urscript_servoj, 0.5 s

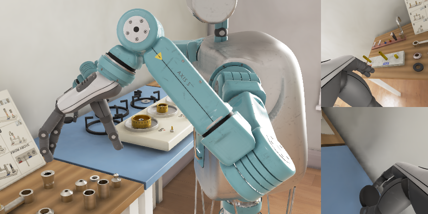R joints 90 54 -94 77 59 -49 48, 644 -386 67, 1 0 -100, 98 -19 1, 28, tips 15 17 124, 16 76 126, 6 43 64. L joints 13 81 43 115 79 -105 29, 389 488 341, 0 0 -100, -97 -25 0, 96, tips 15 12 123, 21 -106 124, 4 -106 125. Torso joints 262. Base. Camera 249 1107 628, 1 -95 -33, -100 0 -2
servoj([1.5631, 0.9363, -1.6326, 1.3517, 1.0286, -0.8552, 0.8419]) # right
rq_move(182) # right
set_thumb([0.015, 0.017, 0.124]) # right
set_index([0.016, 0.076, 0.126]) # right
set_middle([0.006, 0.043, 0.064]) # right
servoj([0.2285, 1.4150, 0.7427, 2.0126, 1.3793, -1.8259, 0.5117]) # left
rq_move(0) # left
set_thumb([0.015, 0.012, 0.123]) # left
set_index([0.021, -0.106, 0.124]) # left
set_middle([0.004, -0.106, 0.125]) # left
set_torso([0.262])
set_base([0.000, 0.000, 0.0000])

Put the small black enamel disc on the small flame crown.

servoj([1.6033, 1.4222, -1.6384, 1.8586, 1.1579, -0.8062, 0.5677]) # right
rq_move(221) # right
set_thumb([0.016, 0.031, 0.122]) # right
set_index([0.017, 0.063, 0.124]) # right
set_middle([0.006, 0.044, 0.063]) # right
servoj([0.2274, 1.4122, 0.7424, 2.0145, 1.3765, -1.8263, 0.5110]) # left
